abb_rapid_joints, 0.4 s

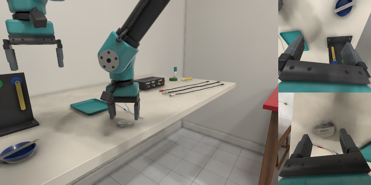R joints -25 56 95 -34 40 90, 651 13 36, 4 -3 -100, 61 79 0, 70. L joints -9 39 84 -23 62 21, 697 231 212, 0 0 -100, 0 100 0, 94. Camera 190 211 237, 85 -47 -25, -49 -87 -3
T_ROB_R: MoveAbsJ [-24.5,56.5,95.4,-33.6,40.2,89.9], vmax, fine, tool0;
T_ROB_R: g_MoveTo 70.0;
T_ROB_L: MoveAbsJ [-9.4,39.5,84.1,-22.6,61.7,21.0], vmax, fine, tool0;
T_ROB_L: g_MoveTo 94.0;

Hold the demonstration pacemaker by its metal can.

T_ROB_R: MoveAbsJ [-23.5,58.4,94.7,-34.9,39.0,91.2], vmax, fine, tool0;
T_ROB_R: g_MoveTo 67.0;
